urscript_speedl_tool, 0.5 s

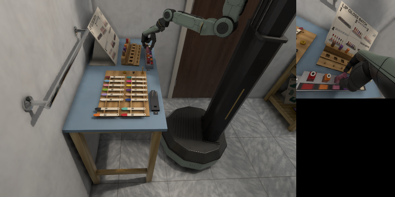R 34 553 1110, 0 100 0, -93 0 36, 11, tips 19 34 149, 20 78 150, 8 52 89, -13 48 79. Base. Camera 1415, 4 69 72, 100 -6 0

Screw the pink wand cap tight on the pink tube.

speedl(in_tool([0.001, 0.000, 0.001, 0.00, 0.00, -1.08]), a=5)
rq_move(229)
set_thumb([0.000, 0.000, 0.000])
set_index([0.000, 0.000, 0.000])
set_middle([0.000, 0.000, 0.000])
set_ring([0.000, 0.000, 0.000])
set_base([0.000, 0.000, 0.000])
